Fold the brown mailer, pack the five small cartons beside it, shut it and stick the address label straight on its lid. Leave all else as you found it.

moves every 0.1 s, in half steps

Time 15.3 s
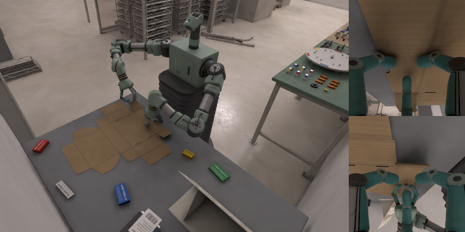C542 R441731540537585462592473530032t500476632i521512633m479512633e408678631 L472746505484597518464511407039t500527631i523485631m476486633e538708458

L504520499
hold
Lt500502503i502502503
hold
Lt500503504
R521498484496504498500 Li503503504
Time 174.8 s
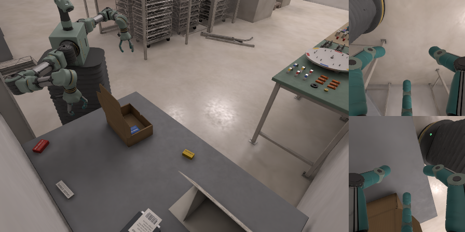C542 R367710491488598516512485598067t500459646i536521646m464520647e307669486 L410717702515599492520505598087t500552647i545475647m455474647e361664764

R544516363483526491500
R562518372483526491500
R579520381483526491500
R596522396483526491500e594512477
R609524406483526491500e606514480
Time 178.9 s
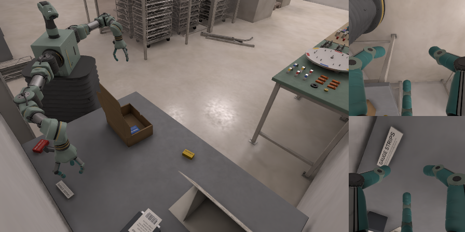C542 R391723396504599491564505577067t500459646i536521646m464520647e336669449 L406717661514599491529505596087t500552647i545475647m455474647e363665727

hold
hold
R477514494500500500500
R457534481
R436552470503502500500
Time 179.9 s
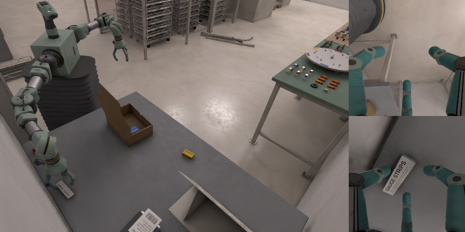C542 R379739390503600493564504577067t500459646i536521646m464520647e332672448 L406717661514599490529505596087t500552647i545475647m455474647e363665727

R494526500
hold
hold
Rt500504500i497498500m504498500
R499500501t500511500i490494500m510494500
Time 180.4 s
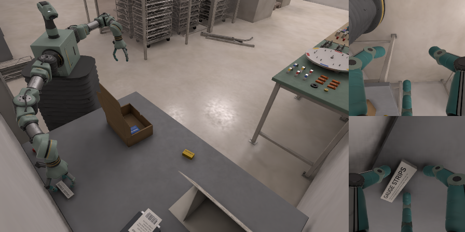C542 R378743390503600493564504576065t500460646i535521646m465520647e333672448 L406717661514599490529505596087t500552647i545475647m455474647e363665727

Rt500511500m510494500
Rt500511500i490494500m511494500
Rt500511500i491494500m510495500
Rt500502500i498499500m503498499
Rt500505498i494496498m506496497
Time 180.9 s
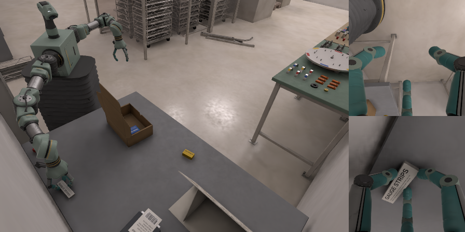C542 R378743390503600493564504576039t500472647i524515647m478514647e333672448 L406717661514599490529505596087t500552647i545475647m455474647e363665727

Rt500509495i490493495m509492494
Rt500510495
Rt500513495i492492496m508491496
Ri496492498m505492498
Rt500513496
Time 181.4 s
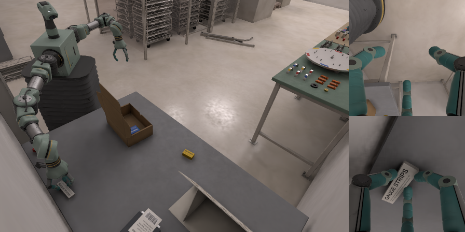C542 R378743390503600492564504576032t500472646i518513644m482513644e333672448 L406717660514599490529505596087t500552647i545475647m455474647e363665727

Rt500512497i497492498m504491498
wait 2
Rt500513495i497491497m503490497
hold
R496496501
Ri498491498m502490497
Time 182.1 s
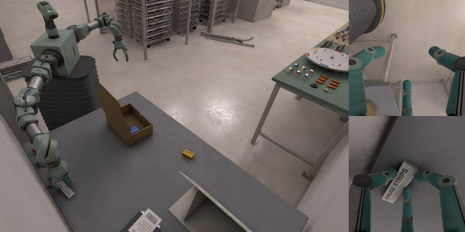C542 R378743390503600492564504576032t500472647i518512644m482512645e333672448 L406717661514599490529505596087t500552647i545475647m455474647e363665727

Rt500512496i492494497m508493496
R497498503
hold
Rt500513496i495493497
hold
R497488503
R497474503i497493497m504492497
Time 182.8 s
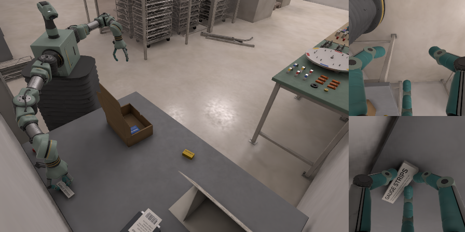C542 R378743390503600492564504576029t500472647i515513644m485512644e332672448 L406717661514599490529505596087t500552647i545475647m455474647e363665727

R508448511
R525420526500498500500
R550412549501494501500i496494497m505494497
R576426571503490500500
R594448587504488501500
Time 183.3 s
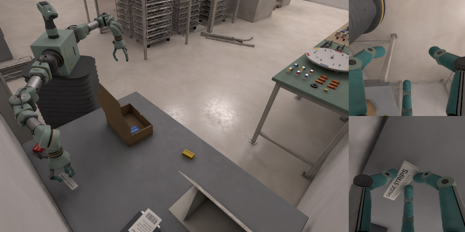C542 R384730396503600493562504578028t500472647i515513644m487512644e331670448 L406717661514599490529505596087t500552647i545475647m455474647e363665727

R601462594504488502500
R597466601506486503500
R587466611506486503500
R575464619506486503500
R564464624504486501500i496493497m503492497
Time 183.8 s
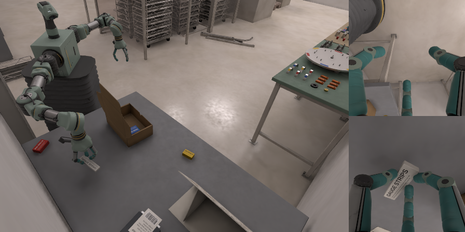C542 R402724414502600496555502583028t500472647i515513644m487513644e339669450 L406717660514599491529505596087t500552647i545475647m455474647e363665727

R558464630504486501500
R555464630504486501500
R544470610506488503500e537488509 Le500500500
R528480570
hold
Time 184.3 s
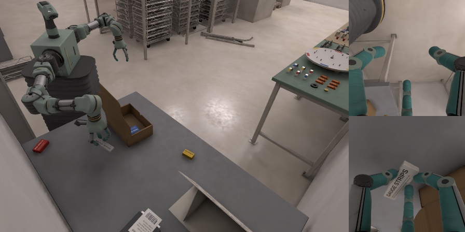C542 R415718440500600499547501588028t500472647i515513644m487512644e345668451 L406717661514599490529505596087t500552647i545475647m455474647e363665727

hold
hold
hold
B500500499
B501503494
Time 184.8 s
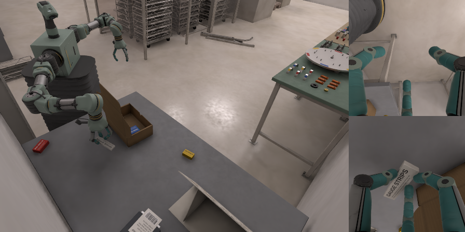C542 R415717441500600500547500588028t500472647i515513644m487512644e346667451 L406717660514599490529505596087t500552647i545475647m455474647e363665727

B504509484
R497496503 B508517472
B512524460
B515531450
B517536440
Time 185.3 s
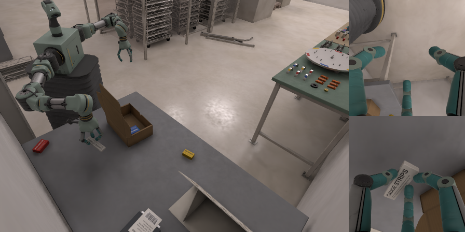C542 R402717440500600500556500583028t500472647i515513644m487512644e335667457 L417717659513599489539505592087t500552647i545475647m455474647e381665730

B520540432
B522543425
B524547421
B525548417
B526549416
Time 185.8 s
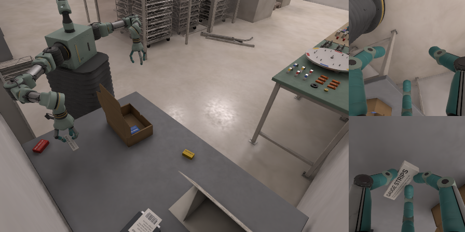C542 R371717443500600500576500565028t500472647i515513644m487512644e310667477 L443717650510599486562505578087t500552647i545475647m455474647e427665728

B526549416
B525548419
B523545423
B521541430
B519537437
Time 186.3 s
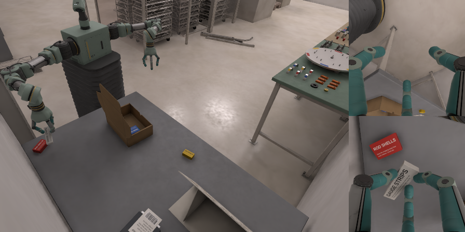C542 R340717455500600500591500542028t500472647i515513644m487512644e291667504 L467717634505599484581505558087t500552647i545475647m455474647e473665713

Ri496492497m502491497 B516532446
B513526456
B509520467
B506513479
B502505490
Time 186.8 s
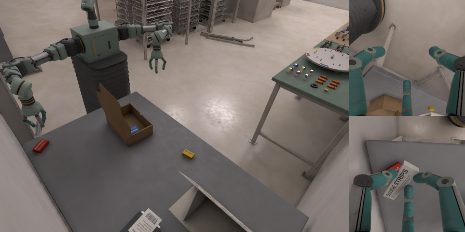C542 R326717464500600500596500528028t500472647i515513644m486512644e285667520 L478717623503599483589505546087t500552647i545475647m455474647e495665700

hold
hold
hold
hold
hold
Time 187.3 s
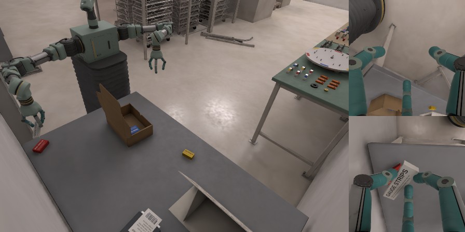C542 R325718464500600500596500528028t500472647i515513644m486512644e284667521 L477717622503599483589505545087t500552647i545475647m455474647e495665700

hold
hold
hold
hold
R500490502e504494498 L500492502e500494498
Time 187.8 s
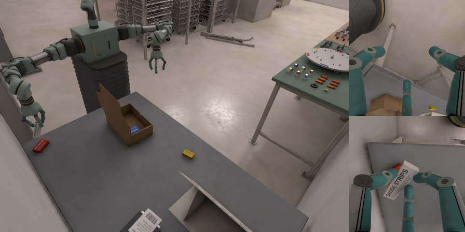C542 R325717464500600500596500528028t500472647i515513644m486512644e284667521 L477717622503599483589505546087t500552647i545475647m455474647e495665700

R502478502e506482498 L500480502e502482496
R502462502e506466498 L500464502e502468498
R500446504e504450498 L500448502e500452498
R498436504e506448498 L500438504e502448498
R498436504e506448498 L500438504e502444498
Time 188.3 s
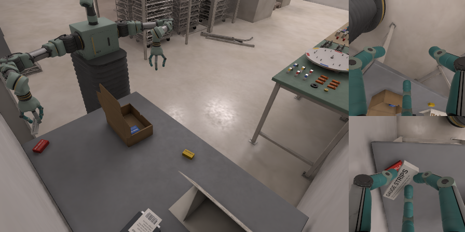C542 R325709464500600500596500528028t500472647i515513644m486512644e284661521 L477709622503599483589505545087t500552647i545475647m455474647e495658700

R500436502e506446496 L500438504e500444498
R500440502e506444496 L500442502e500444496
R500448502e506448498 L500450502e502450498
R500448504e504450498 L500450502e502454498
R500446504t500512495i497491497e504448498 L500448504e500450498
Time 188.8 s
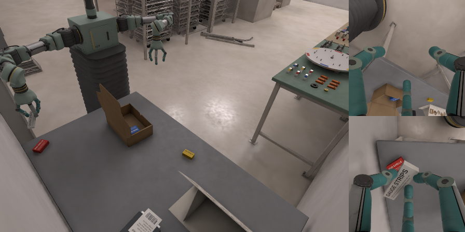C542 R325698464500600500596500528028t500472647i515513644m486512644e285650520 L477698622503599483589505546087t500552647i545475647m455474647e495647700

R500446504e504450498 L498448504e502452498
R500444502e506448498 L498446504e500446498
R500448502e506452496 L498450502e502452496
R500444502e506448496 L500446502e500448496
R500448504e504450498 L500450502e502452496
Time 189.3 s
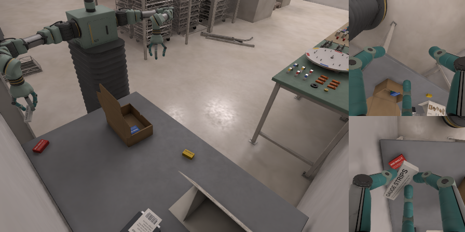C542 R325688464500600500596500528028t500472647i515512644m487512643e285640520 L477688622503599483589505546087t500552647i545475647m455474647e495637700

R500446504e504446498 L500448504e500448498
R500452504e504450498 L500454504e502450498
R500462502e504456498 L500464504e500458498
R500476502 L500478504
hold
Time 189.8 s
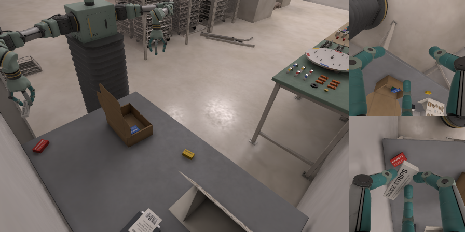C542 R325680464500600500596500528028t500472647i515512644m487512643e284630520 L477680622503599483589505545087t500552647i545475647m455474647e495627700

L500496502
R500496504
hold
hold
hold
R500450504
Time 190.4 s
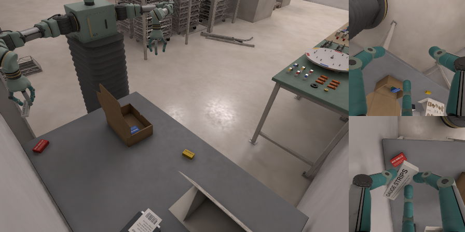C542 R325680464500600500596500528028t500472647i515512644m487512643e284630521 L477680622503599483589505546087t500552647i545475647m455474647e495627700

R500404504498500500500
R506366506
R518362510498500502500
R550384522498498502500m501491498e540440486
R582412534e544440486
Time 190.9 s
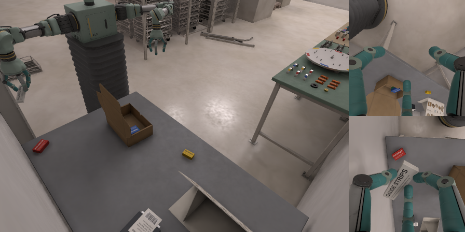C542 R329657465500600499596501528028t500472647i515512644m486512643e288623519 L477680622503599483589505546087t500552647i545475647m455474647e495627700

R610446546496498502500e548450484
R624470552
R630488554498500502500
R632496554498500502500
R632496554
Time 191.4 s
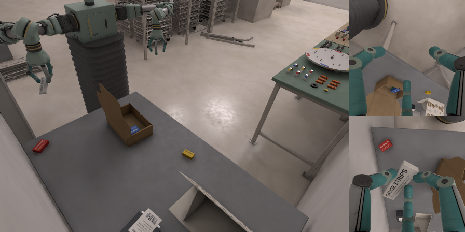C542 R355652475498600497596503529028t500471647i515512644m486511644e299616515 L477680622503599483589505546087t500552647i545475647m455474647e495627700

R632498554498500500500
R632496554498500500500
R632498554
R634496554498498500500
R632498554
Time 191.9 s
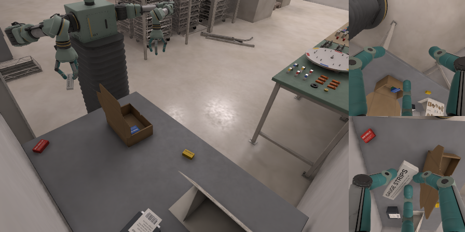C542 R379652484497600495596504529028t500471647i515512644m486511644e318614511 L477680622503599483589505546087t500552647i545475647m455474647e495627700

R632496554498498500500
R632496552
R632496552496500500500
R632498552
R632498554
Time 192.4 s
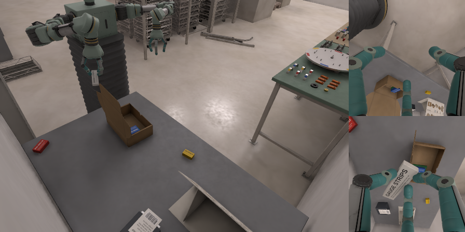C542 R409652495496600494596505529028t500471647i515512644m486511644e342613511 L477680622503599483589505546087t500552647i545475647m455474647e495627700

R630502554498500500500
R624518550498498500500
R612532546496498500500
R578530532
hold
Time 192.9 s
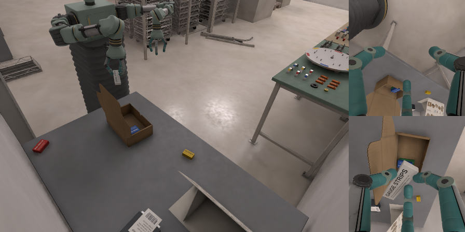C542 R432657504495600492595507530028t500472647i515512644m486511644e365614517 L478680623503599483589505546087t500552647i545475647m455474647e495627700

hold
hold
R494498500
hold
hold
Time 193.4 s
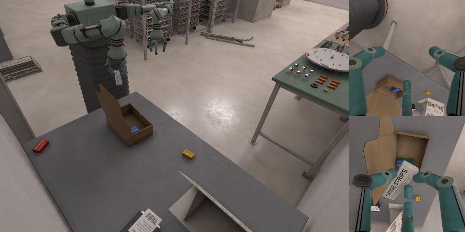C542 R433657505496600492595506530028t500472647i515512644m486511644e367614517 L477680623503599483589505546087t500552647i545475647m455474647e495627700

hold
R496498500
hold
hold
R496532500
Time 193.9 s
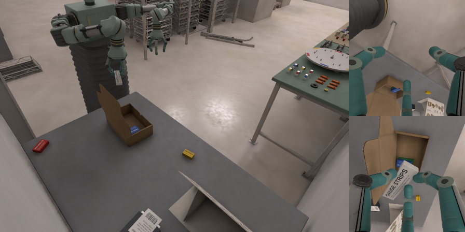C542 R433657504496600492595506530028t500471647i515512644m486511644e366614517 L477680623503599483589505546087t500552647i545475647m455474647e495627700

R498568500
R498600502
R500606502498500500500
R500608502
R500608502
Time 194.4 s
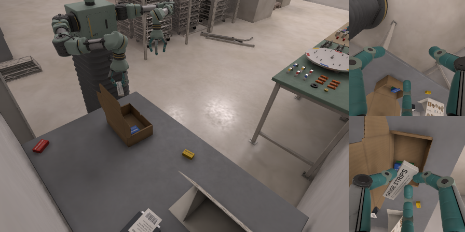C542 R433675504496600491595507530028t500471647i515512644m486511644e366626515 L477680622503599483589505546087t500552647i545475647m455474647e495627700

R498608502498500500500
R498608502
R498608502
R500608502498500500500
R500608502e512562512
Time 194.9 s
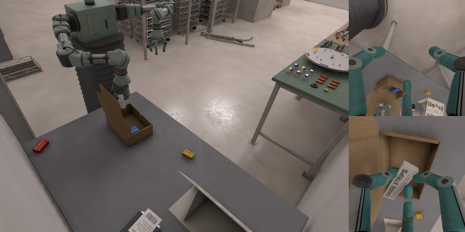C542 R434700505495599490595507530028t500471647i515512644m486511644e366641516 L477680623503599483589505545087t500552647i545475647m455474647e495627700

R500606502
R500606502498498500500
R500608502
R500608502
R498608502498500500500
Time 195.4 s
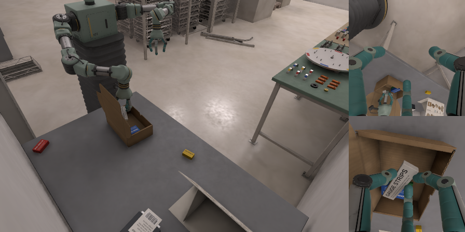C542 R434720505495599489595508530028t500471647i515512644m486511644e367654519 L477680623503599483589505546087t500552647i545475647m455474647e495627700

R498606502e520556526
R496604500e522550526
R498588500
R498566500t500510497i498495499m502495499
R498536500t500503499i499498500m500498500
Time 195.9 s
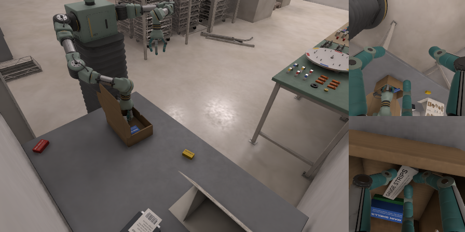C542 R434741505494599489595509530028t500471647i515513644m487512644e370664524 L477680623503599483589505546087t500552647i545475647m455474647e495627700

R496516502t500499500i501500500m499500500
Rt500498500i502501500m498501500
Rt500497500i503501500m496502500
Rt500496499i504502500m495503500
Rt500492499i512505501m485507502
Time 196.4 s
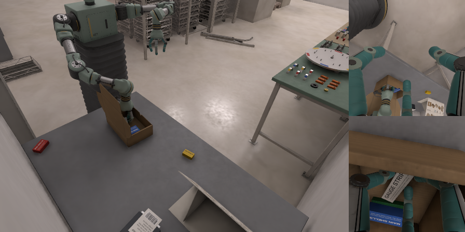C542 R434742505495599488595509530037t500466647i519514644m482514644e370665524 L477680623503599483589505545087t500552647i545475647m455474647e495627700

Rt500495500i512505502m486505503
Rt500498500i511503502m489504502
Ri507502502m494501501
Ri507502502
Ri507502501
Ri508502501
Ri508502501
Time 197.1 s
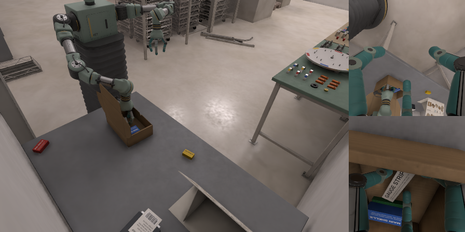C542 R434742505495599489595508530057t500463646i531518646m468518646e370665524 L477680623503599483589505545087t500552647i545475647m455474647e495627700

Ri507502502
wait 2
R498486502i506503502
R498466502
R498428502
R496392502500500500500i498499499
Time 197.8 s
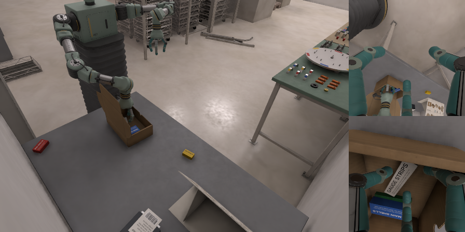C542 R434736505495599489595508530061t500463646i537521648m468518646e369663523 L477680623503599483589505546087t500552647i545475647m455474647e495627700

R492368506i496498499
R484362514t500495500i500501499m495503500
R472368532500504500500t500487500i509506499m488507500
R458380550500506500500
R442394568500510498500i507504500
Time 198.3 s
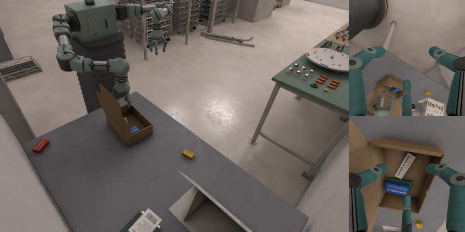C542 R430710510495599488596508528081t500451646i542524646m458524646e363648516 L477680623503599483589505545087t500552647i545475647m455474647e495627700

R432406580500510498500
R426414588500512498500
R422418588500512498500
R414422578500512498500
R404426566500512498500
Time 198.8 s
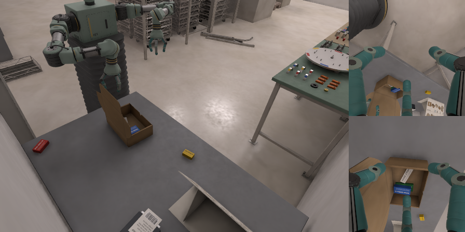C542 R415693527496599487598506520084t500450646i544525647m457525646e352639511 L477680623503599483589505546087t500552647i545475647m455474647e495627700

R388432542498512498500
R376442522498512498500
R368454496500512498500
R366468478500512498500
R372484456500512498500
